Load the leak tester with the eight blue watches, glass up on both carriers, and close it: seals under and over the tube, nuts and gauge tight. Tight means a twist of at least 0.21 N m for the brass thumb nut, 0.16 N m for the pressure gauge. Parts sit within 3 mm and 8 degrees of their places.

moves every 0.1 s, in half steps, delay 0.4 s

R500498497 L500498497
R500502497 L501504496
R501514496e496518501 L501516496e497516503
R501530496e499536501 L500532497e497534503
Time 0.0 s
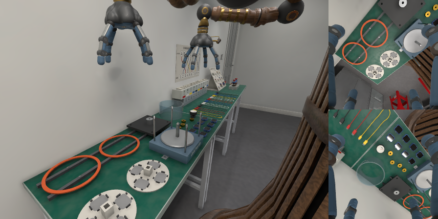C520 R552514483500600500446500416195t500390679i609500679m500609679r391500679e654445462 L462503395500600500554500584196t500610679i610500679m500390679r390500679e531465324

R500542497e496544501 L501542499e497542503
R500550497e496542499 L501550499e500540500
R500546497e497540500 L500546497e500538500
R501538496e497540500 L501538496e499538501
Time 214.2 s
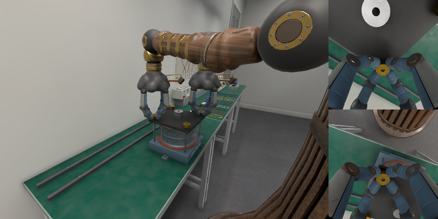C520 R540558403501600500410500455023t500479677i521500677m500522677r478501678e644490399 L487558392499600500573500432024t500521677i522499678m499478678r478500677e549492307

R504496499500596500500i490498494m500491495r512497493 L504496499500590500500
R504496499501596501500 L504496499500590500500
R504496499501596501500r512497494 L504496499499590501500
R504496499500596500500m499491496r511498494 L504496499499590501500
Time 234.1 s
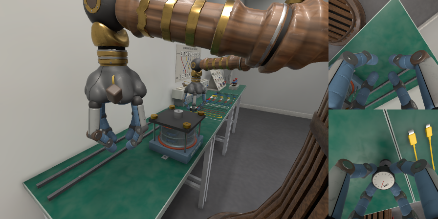C520 R547579483499600500600501499044t500468678i532500678m500532678r468500678e616492405 L471549327500600500452500412039t500529679i528501679m500472678r471500679e568491290

R481478449499398499500
R482478450499398499500
R485478453499400499500
R486480457499406501500
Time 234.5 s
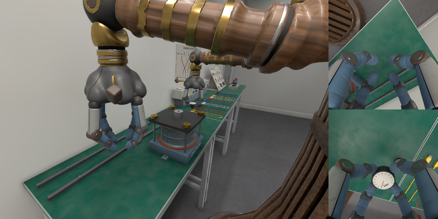C520 R542571471500600501571500570044t500468678i532500678m500532678r468500678e619492400 L471549327500600500452500412039t500529679i528501679m500472678r471500679e568491290

R490488473499442501500
hold
hold
hold
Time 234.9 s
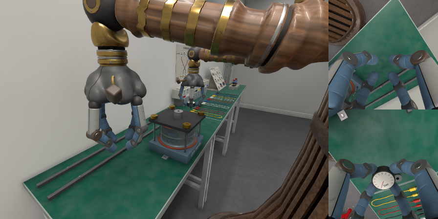C520 R539567461500600501511499599044t500468678i532500678m500532678r468500678e621492398 L471549327500600500452500412039t500529679i528501679m500472678r471500679e568491290

R503498500
R503498500500500500500
R497494489500476500500
R490486470500434500500
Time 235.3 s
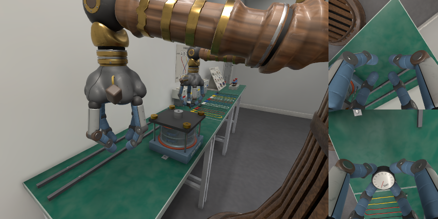C520 R538566459500600500494500600044t500468678i532500678m500532678r468500678e622492397 L471549327500600500452500412039t500529679i528501679m500472678r471500679e568491290

R488480459500406500500
R485480456500398500500
R486482457500398500500
R485482459500398500500
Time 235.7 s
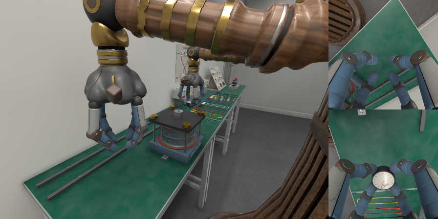C520 R537565456500600500470500596044t500468678i532500678m500532678r468500678e622492397 L471549327500600500452500412039t500529679i528501679m500472678r471500679e568491290

R485482459500400500500
R485480459500400500500
R485480459500398500500
R485480459500398500500
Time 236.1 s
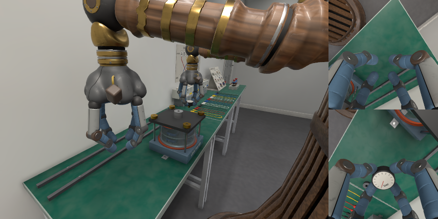C520 R534561448500600500416500554044t500468678i532500678m500532678r468500678e624492396 L471549327500600500452500412039t500529679i528501679m500472678r471500679e568491290

R486480457500398500500
R486482457500398500500
R485482456500400500500
R485478456499400499500
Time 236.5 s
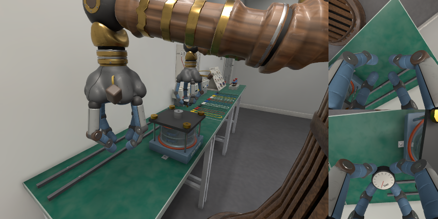C520 R529556438500600500405500468044t500468678i532500678m500532678r468500678e625492396 L471549327500600500452500412039t500529679i528501679m500472678r471500679e568491290

R483478455499400499500
R482478453500398500500
R483478452500398500500
R482476448499400501500
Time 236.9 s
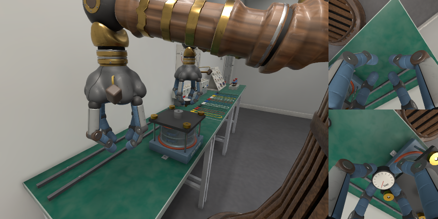C520 R526552428500600500456500410044t500468678i532500678m500532678r469500678e625492397 L471549327500600500452500412039t500529679i528501679m500472678r471500679e568491290

R481474443499400501500
R479472439500400500500i488501495m499487494r510499496
R476472439500406500500
R478474440500420500500
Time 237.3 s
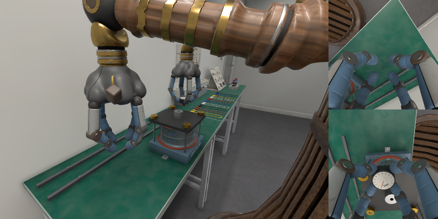C520 R522548418500600500524500403044t500468678i532500678m500532678r469500678e623492398 L471549327500600500452500412039t500529679i528501679m500472678r471500679e568491290

R482478450500440500500
R489482463499462499500
R496490479497482500500
R499496493499494501500
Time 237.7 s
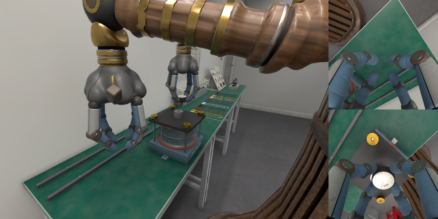C520 R515542403500600501587501451044t500468678i532500678m500532678r468499678e618492399 L471549327500600500452500412039t500529679i528501679m500472678r471500679e568491290

R503498500
hold
R503498500
hold
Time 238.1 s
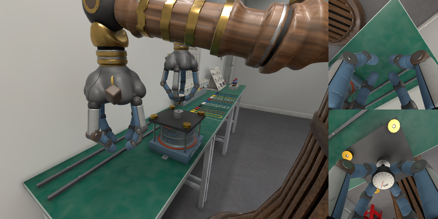C520 R513539398500600500595500469044t500468678i532500678m500532678r468499678e615492399 L471549327500600500452500412039t500529679i528501679m500472678r471500679e568491290

R503500500
R503506500t500510495i489500495m501487494r511501495
R503516500
R503526500
R503530500501498501500
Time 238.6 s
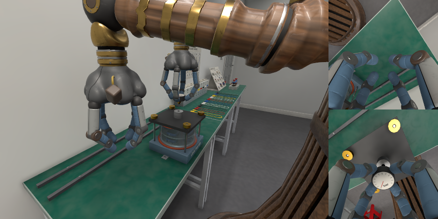C520 R514540398500600500595500469044t500468678i532500678m500532678r468499678e615492399 L471549327500600500452500412039t500529679i528501679m500472678r471500679e568491290

R501526499
R503520497
R503514500
R504508501
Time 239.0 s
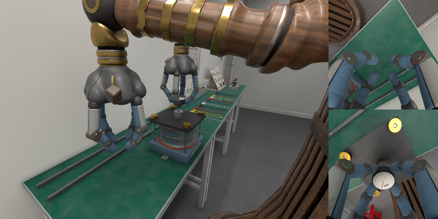C520 R513545398500600500595500469044t500469678i532500678m500532678r469500678e616492399 L471549327500600500452500412039t500529679i528501679m500472678r471500679e568491290

R503502500
hold
Ri488500495m499486494r510499496
hold
